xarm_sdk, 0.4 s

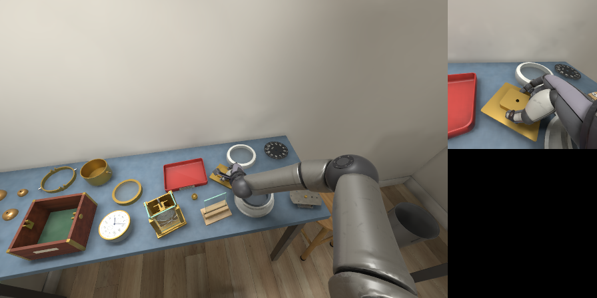R 586 -105 32, 40 46 -79, 76 -65 0, 29, tips 13 10 105, 12 67 105, 5 38 53, -8 36 47. Base. Camera 129 -16 691, 66 -12 -74, -18 -98 0
arm.set_servo_cartesian([585.9, -104.6, 32.0, 180.0, -37.7, 49.3])
arm.set_gripper_position(308)
arm.move_thumb(12.7, 10.4, 104.6)
arm.move_index(12.3, 66.8, 105.4)
arm.move_middle(5.1, 37.7, 52.7)
arm.move_ring(-8.5, 35.8, 47.1)
base.move(0.0, 0.0, 0.0)

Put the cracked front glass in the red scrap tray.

arm.set_servo_cartesian([585.7, -104.8, 75.7, 180.0, -37.6, 49.3])
arm.set_gripper_position(483)
arm.move_thumb(12.7, -1.0, 104.6)
arm.move_index(12.4, 79.2, 105.4)
arm.move_middle(5.1, 36.5, 59.0)
arm.move_ring(-8.4, 33.7, 53.3)
